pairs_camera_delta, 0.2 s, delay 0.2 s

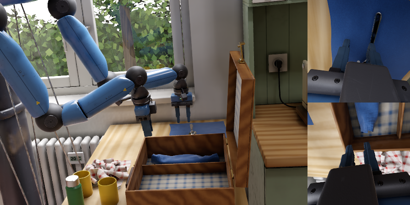R -20 105 1466, 18 87 47, -7 48 -87, 22. L 137 78 1822, 10 95 28, 99 -6 -14, 36. Base. Camera 659, -10 -95 -28

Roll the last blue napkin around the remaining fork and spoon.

R: position x=+0 y=+0 z=+0 | L: position x=-44 y=+3 z=+49 rotation rx=+0.1 ry=+0.0 rz=+0.2 | base forward=+0 left=+0 turn_left=+0.0
